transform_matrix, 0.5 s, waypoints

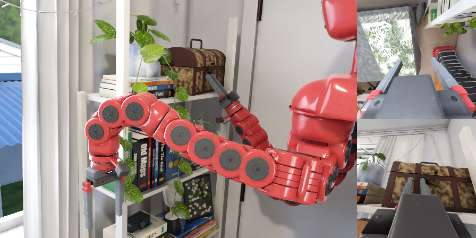R 599 -19 1558, 69 12 71, 16 -99 0, 20. L 490 561 1234, 0 0 -100, 0 -100 0, 80. Camera -124 1009 1657, 63 -74 -21, -75 -66 4
right matrix: -0.703 0.163 0.692 0.599 -0.115 -0.987 0.117 -0.019 0.702 0.003 0.713 1.558; gripper: 0.020
left matrix: 1.000 0.001 -0.002 0.490 0.001 -1.000 -0.002 0.561 -0.002 0.002 -1.000 1.234; gripper: 0.080

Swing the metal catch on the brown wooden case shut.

right matrix: -0.701 0.163 0.694 0.605 -0.112 -0.987 0.119 -0.034 0.704 0.005 0.710 1.595
left matrix: 1.000 0.001 -0.001 0.490 0.001 -1.000 -0.001 0.561 -0.001 0.001 -1.000 1.234
